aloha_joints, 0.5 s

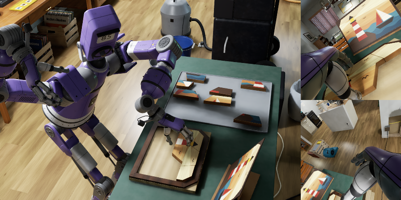R joints 70 123 17 88 117 -96 96, 326 -423 503, 62 53 -57, 40 -85 -35, 96, tips 15 -12 123, 21 106 124, 4 106 125, -13 107 122. L joints 144 2 -115 101 59 -83 119, 554 -66 71, 25 6 -97, -94 -22 -26, 65, tips 15 -7 125, 24 -87 126, 6 -87 125, -10 -40 66. Torso joints 352. Base. Camera 1099 -1096 1151, -44 67 -59, 85 52 -4
[2.512, 0.033, -2.006, 1.764, 1.025, -1.455, 2.070, 0.68, 0.015, -0.007, 0.125, 0.024, -0.087, 0.126, 0.006, -0.087, 0.125, -0.010, -0.040, 0.066, 1.225, 2.140, 0.289, 1.543, 2.047, -1.675, 1.682, 1.00, 0.015, -0.012, 0.123, 0.021, 0.106, 0.124, 0.004, 0.106, 0.125, -0.013, 0.107, 0.122, 0.352, 0.000, 0.000, 0.000]

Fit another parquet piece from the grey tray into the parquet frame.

[2.583, 0.116, -1.976, 1.898, 1.004, -1.634, 2.374, 0.69, 0.015, -0.006, 0.125, 0.024, -0.088, 0.125, 0.006, -0.087, 0.125, -0.010, -0.040, 0.066, 1.224, 2.142, 0.291, 1.541, 2.048, -1.676, 1.681, 1.00, 0.015, -0.012, 0.123, 0.021, 0.106, 0.124, 0.004, 0.106, 0.125, -0.013, 0.107, 0.122, 0.351, 0.000, 0.000, 0.000]
